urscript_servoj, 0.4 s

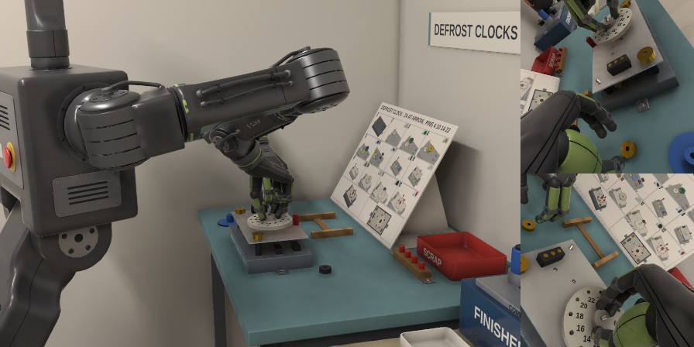R joints 101 16 -114 112 -128 73 -73, 457 2 97, 1 1 -100, 100 3 1, 18, tips 15 28 125, 24 61 125, 6 62 126, -10 40 66, -21 39 59. L joints 65 26 -49 48 90 -90 -82, 577 195 59, 1 -1 -100, 10 99 0, 31, tips 15 -24 124, 24 -70 125, 6 -70 125, -10 -40 66, -22 -39 60. Torso joints 438. Base. Camera -305 -1091 514, 54 80 -24, 82 -57 -3
servoj([1.7590, 0.2790, -1.9879, 1.9626, -2.2301, 1.2705, -1.2828]) # right
rq_move(207) # right
set_thumb([0.015, 0.028, 0.125]) # right
set_index([0.024, 0.061, 0.125]) # right
set_middle([0.006, 0.062, 0.126]) # right
set_ring([-0.010, 0.040, 0.066]) # right
set_little([-0.021, 0.039, 0.059]) # right
servoj([1.1264, 0.4526, -0.8497, 0.8442, 1.5793, -1.5632, -1.4368]) # left
rq_move(174) # left
set_thumb([0.015, -0.024, 0.124]) # left
set_index([0.024, -0.070, 0.125]) # left
set_middle([0.006, -0.070, 0.125]) # left
set_ring([-0.010, -0.040, 0.066]) # left
set_little([-0.022, -0.039, 0.060]) # left
set_torso([0.438])
set_base([0.000, 0.000, 0.0000])

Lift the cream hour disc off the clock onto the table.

servoj([1.7611, 0.2855, -1.9910, 1.9655, -2.2339, 1.2508, -1.3067]) # right
rq_move(252) # right
set_thumb([0.016, 0.044, 0.120]) # right
set_index([0.023, 0.056, 0.123]) # right
set_middle([0.006, 0.055, 0.123]) # right
set_ring([-0.010, 0.040, 0.063]) # right
set_little([-0.020, 0.039, 0.056]) # right
set_index([0.024, -0.071, 0.125]) # left
set_little([-0.021, -0.040, 0.059]) # left
set_base([0.000, 0.000, 0.0003])
